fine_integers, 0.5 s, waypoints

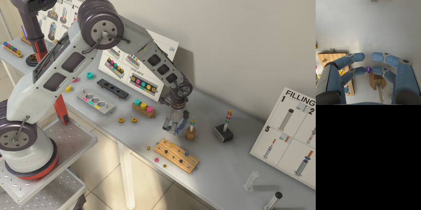R 589 477 826, 0 0 -100, 0 100 0, 13, tips 18 -15 130, 18 14 131, -18 16 131, -18 -16 131. Camera 965 -155 1697, -43 57 -71, 79 62 2
58879,47685,82646,-37,31411,63,1288,1842,-1452,13037,1842,1437,13059,-1842,1571,13103,-1842,-1554,13079

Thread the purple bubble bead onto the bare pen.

59638,49157,91385,4412,31072,99,1291,1842,-1444,13037,1842,1529,13061,-1842,1511,13066,-1842,-1355,12978
